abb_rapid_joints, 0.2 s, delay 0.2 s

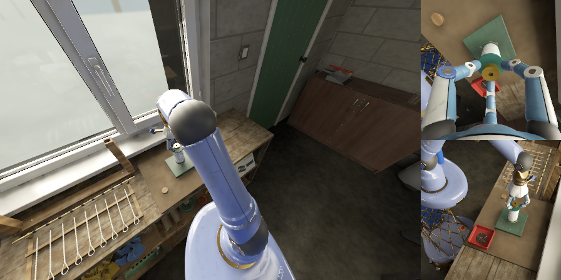R joints -30 29 -20 91 11 61 47, 531 138 182, 0 1 -100, 77 -64 0, 42, tips 0 -29 147, 25 15 146, -25 14 147. Torso joints 520. Base. Camera 15 125 744, 64 -22 -73, -32 -95 0
MoveAbsJ [-30.5,29.1,-19.7,91.5,11.2,61.2,47.5], vmax, fine, tool0;
g_MoveTo 42.2;
Set_thumb [0.0,-29.3,146.7];
Set_index [25.2,14.6,146.4];
Set_middle [-25.1,14.2,146.5];
Set_torso [519.9];
Set_base [0.0,0.0,0.0];

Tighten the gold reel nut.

MoveAbsJ [-21.5,28.2,-7.3,91.2,4.2,61.0,-3.5], vmax, fine, tool0;
g_MoveTo 41.7;
Set_thumb [0.0,-29.9,146.5];
Set_index [24.7,14.6,146.4];
Set_middle [-24.9,14.1,146.5];
